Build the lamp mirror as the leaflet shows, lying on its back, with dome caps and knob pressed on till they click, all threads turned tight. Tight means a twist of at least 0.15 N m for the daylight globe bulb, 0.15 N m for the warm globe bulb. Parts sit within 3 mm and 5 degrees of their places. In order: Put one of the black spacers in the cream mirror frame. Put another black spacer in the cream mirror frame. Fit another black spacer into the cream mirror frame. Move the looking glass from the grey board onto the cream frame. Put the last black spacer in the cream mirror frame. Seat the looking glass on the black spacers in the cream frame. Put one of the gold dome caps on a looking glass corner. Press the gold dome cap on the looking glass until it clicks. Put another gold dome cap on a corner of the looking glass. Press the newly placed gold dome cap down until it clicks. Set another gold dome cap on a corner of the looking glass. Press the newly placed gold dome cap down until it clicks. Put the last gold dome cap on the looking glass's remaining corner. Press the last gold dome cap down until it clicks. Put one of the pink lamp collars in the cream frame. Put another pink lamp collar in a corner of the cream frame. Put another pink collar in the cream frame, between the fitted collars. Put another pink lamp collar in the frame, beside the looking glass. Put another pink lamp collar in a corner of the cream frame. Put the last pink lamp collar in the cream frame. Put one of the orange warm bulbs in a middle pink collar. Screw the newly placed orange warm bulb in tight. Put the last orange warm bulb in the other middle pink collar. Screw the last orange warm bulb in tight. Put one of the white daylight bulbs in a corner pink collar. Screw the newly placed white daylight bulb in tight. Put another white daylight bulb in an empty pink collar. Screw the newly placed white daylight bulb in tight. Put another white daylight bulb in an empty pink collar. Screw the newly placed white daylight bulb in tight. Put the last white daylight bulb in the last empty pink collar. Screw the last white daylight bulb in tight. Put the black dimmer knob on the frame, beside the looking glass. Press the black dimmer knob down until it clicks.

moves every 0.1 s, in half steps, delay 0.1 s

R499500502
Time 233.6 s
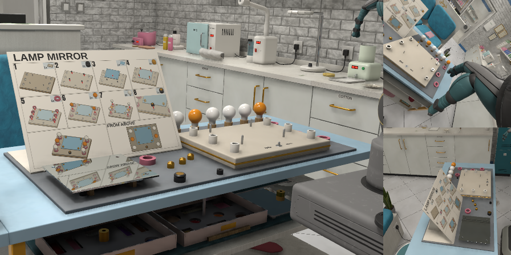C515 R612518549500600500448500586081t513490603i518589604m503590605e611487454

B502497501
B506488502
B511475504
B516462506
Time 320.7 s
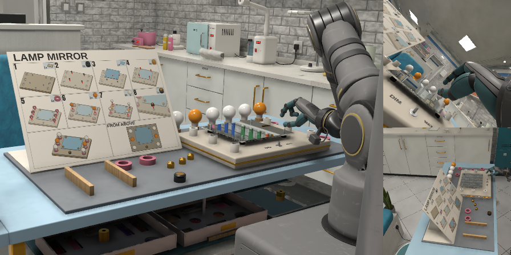C515 R566576561451556567468417545006t513526605i513552605m505537562e567514478

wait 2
Rt500496501i500506502m500500504
Rt500485502i499517502m499503518
Rt500473501i504528501m498522536
Rt500469498i504527498m499541538
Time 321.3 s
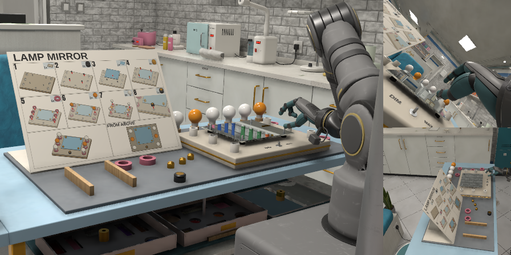C515 R566576561451556567468417545020t512518606i512563607m505537574e567514478

Rt500476496i507520497m501549524
Rt500487497i505510497m502532507
Rm502518500
hold
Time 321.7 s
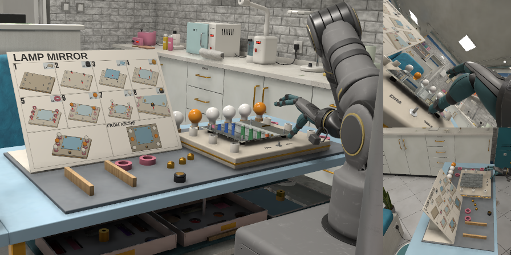C515 R566576561451556567468417545081t512490604i519586605m505585605e567514478

Rt500505501i501500500m500498500
R497494503493510496500t500511501i500495500m500490500
R494486507486524490500t500513501i500490500m500488500
R479474508472546483500t500512500m500488500
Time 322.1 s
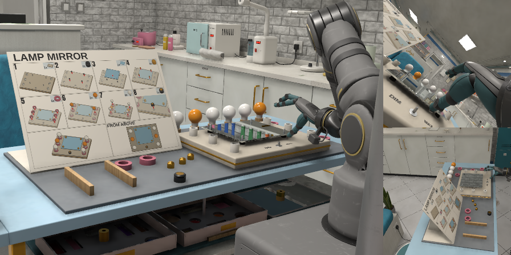C515 R565576562453557568468418547072t513497605i520582607m506582605e567513478

R463468506458562479500t500511500m500488500
R432470490447560480500t500505500i500495499m500490500
R402480471443548481500t500506500i500492500m500495500
R375494451447522482500i501500500m500499500
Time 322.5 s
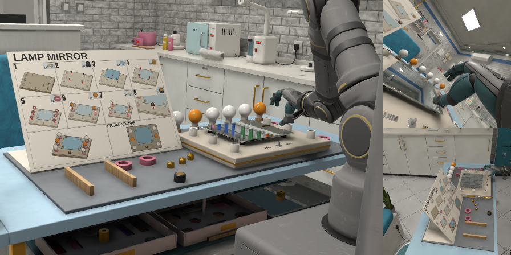C515 R560572562480574564478433571050t513508605i520573606m506569605e560501465

R357504439453500484500t501515499i500496500m500494499
R351512431459484484500t500502500m500499500
R350516430463476483500t501508499i499494499m500494499
R348518430468472482500t500495500i500498499m500502500
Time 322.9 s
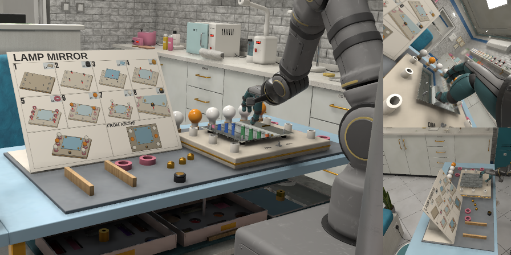C515 R538573552488590543475456586038t513516604i520568606m506565605e557493452

R348518430470472481500i500499500
R350518430473474479500
R353520432476474476500
R372522439477476479500
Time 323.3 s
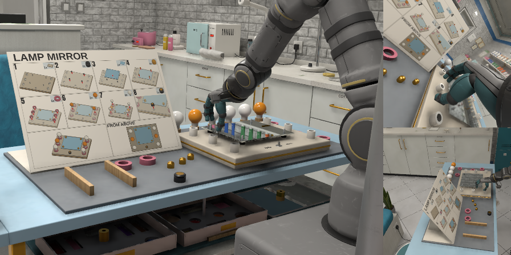C515 R514576541494596526458474587041t513513604i520567605m506567605e554492448

R394524450480478482500
R415534462475476486500
R427544470469472491500
R446550478468474497500
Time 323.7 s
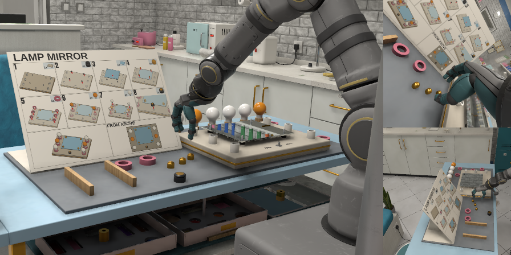C515 R497581532502599514445489583042t513512604i520566605m506567605e550494450

R464550487474478503500
R481536492484486506500
R492522498
hold
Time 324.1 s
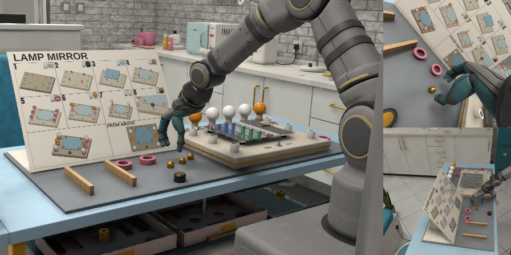C515 R491588529501600500436500577042t513512604i520566605m506567605e554499461

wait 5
R502500501
hold
hold
R504520501t500505500i500496500m500496500
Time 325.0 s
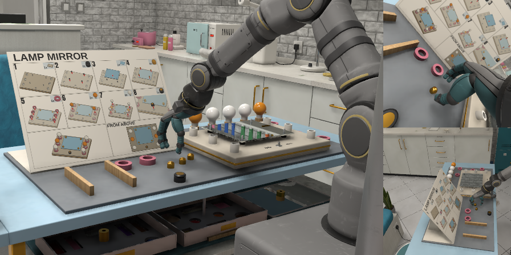C515 R491589529500600500435500576042t513512604i520566605m506567605e555500462

R504542501i500495500
R502558501t500505500i500495500m500495500
R502556501t500504500i500496500m500496500
R500538500t500508499i500496499m500496499
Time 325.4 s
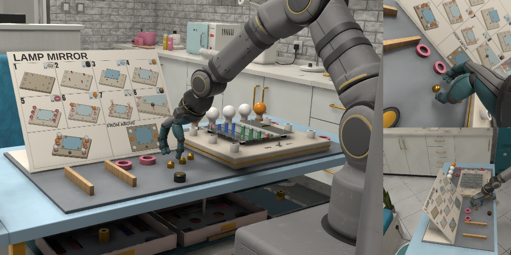C515 R492594529500600500435500576034t513517604i520562605m506563605e553502464

R502520501t500501500i500499500m500499500
R500506500t500506499i500496499m500497499
Rt500498501i500501501m500500501
Ri500501500
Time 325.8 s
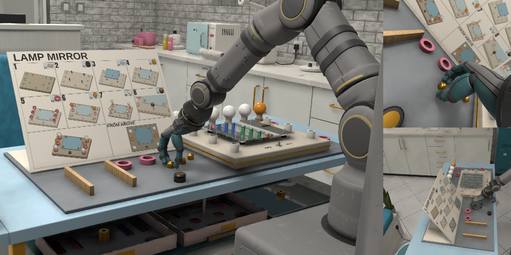C515 R491599529500600500435500576026t513521604i520559605m506560604e552504465

hold
Rt500505500i500495500m500495500
R502502501i500495500
Rt500506500m500495500
Rt500505500i500495500m500495500
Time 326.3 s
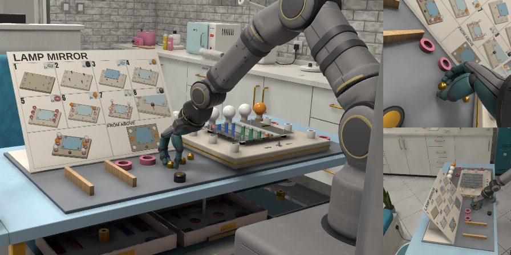C515 R491599529500600500435500576020t513523605i520556605m506556605e552504465

Rt500505500i500495500m500495500
Rt500505500i500495500m500495500
Rt500502499i500499499m500499499
Rt500506498i500497499m500498499
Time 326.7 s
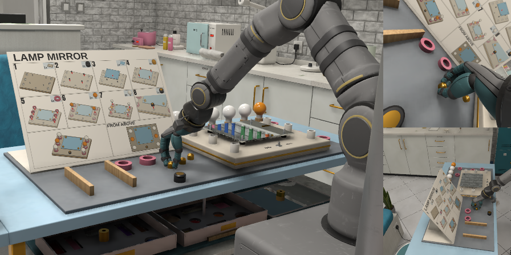C515 R492599529500600500435500576013t513527605i520552606m506552606e552504465

Rt501510496i499496498m499496498
Rt501512496i499495498
Rt501510497i499494498m500495498
Rm500495498
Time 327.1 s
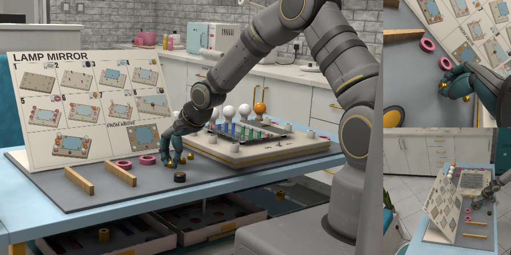C515 R492599529500600500435500576010t513529604i520552605m505551605e552504465

R499496502
R501480502
R505462504
R527446516500506500500
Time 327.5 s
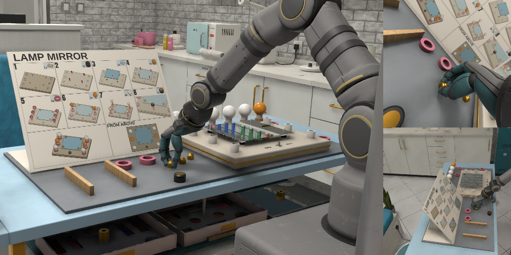C515 R492599529500600500435500576010t513529604i520552605m505551605e552504465

R551438532500514500500
R585438557500524500500
R608442572500530500500e554480499
R626450583500534500500e555486504
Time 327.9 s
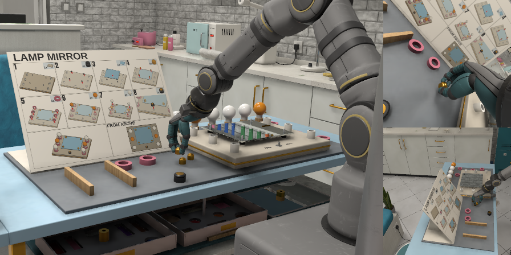C515 R498590533500600500440500580010t513529604i520552605m505551605e557500463

R635454588500536500500
R637460588500536500500
R635464588500536500500
R622478580500532500500
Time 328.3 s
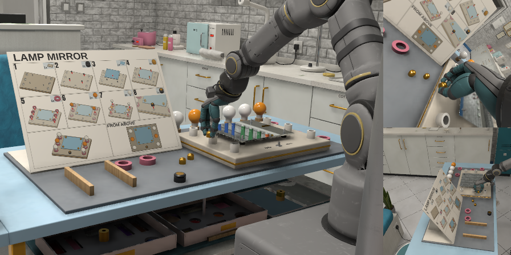C515 R518582547500600500456500590010t513529604i520552605m505551605e565498464

R605492569500528500500
R574512547500520500500
R546524528
R521526513
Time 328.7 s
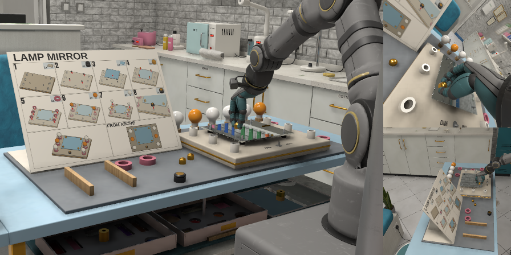C515 R536580558500600500471500596010t513529604i520552605m505551605e569500467

hold
hold
hold
hold
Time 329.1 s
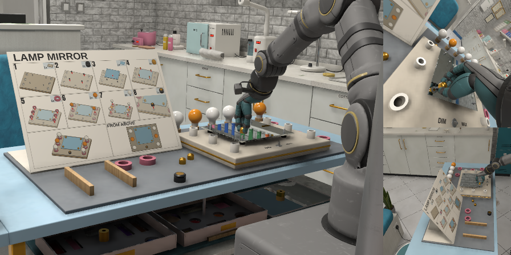C515 R538583560500600500473500596010t513529604i520552605m505551605e570501469

hold
R500500500501502498500
R498504499
R498508499
R498512499
